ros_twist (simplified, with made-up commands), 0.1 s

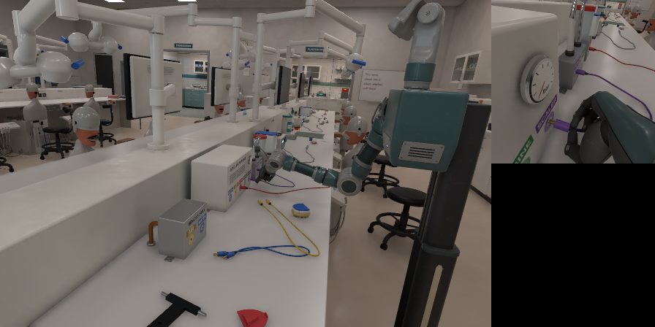R 604 -364 895, 51 1 -86, 1 -100 0, 0, tips 17 36 106, 19 53 108, 6 44 67, -10 41 59, -21 40 53. Base. Camera 274 1011 1385, 26 -93 -27, -96 -29 6

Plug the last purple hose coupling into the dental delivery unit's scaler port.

twist: {linear: {x: 0.007, y: 0.004, z: 0.000}, angular: {x: 0.04, y: 0.01, z: -0.04}}
gripper: {position: 0.000}
thumb: {thumb_x: 0.000, thumb_y: 0.000, thumb_z: 0.000}
index: {index_x: 0.001, index_y: -0.010, index_z: -0.007}
middle: {middle_x: 0.000, middle_y: 0.000, middle_z: 0.000}
ring: {ring_x: 0.000, ring_y: 0.000, ring_z: 0.000}
little: {little_x: 0.000, little_y: 0.000, little_z: 0.000}
cmd_vel: {linear: {x: 0.000, y: 0.000}, angular: {z: 0.00}}
